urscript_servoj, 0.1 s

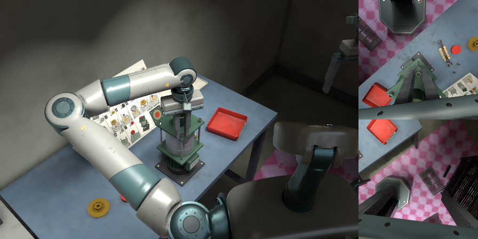R joints 147 55 -114 108 -53 104 -130, 455 -345 419, 1 0 -100, 0 -100 0, 128. L joints 113 45 -89 124 -67 95 -91, 462 198 269, 1 0 -100, -17 99 0, 21. Torso joints 618. Base. Camera -313 318 1088, 71 -10 -69, -14 -99 0
servoj([2.5707, 0.9655, -1.9852, 1.8774, -0.9318, 1.8208, -2.2648]) # right
rq_move(0) # right
servoj([1.9798, 0.7938, -1.5589, 2.1589, -1.1708, 1.6568, -1.5888]) # left
rq_move(213) # left
set_torso([0.618])
set_base([0.000, 0.000, 0.0000])

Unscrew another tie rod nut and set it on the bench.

servoj([1.9246, 0.7889, -1.4883, 2.1588, -1.1843, 1.7042, -2.1525]) # left
rq_move(255) # left
set_base([0.000, 0.000, -0.0001])
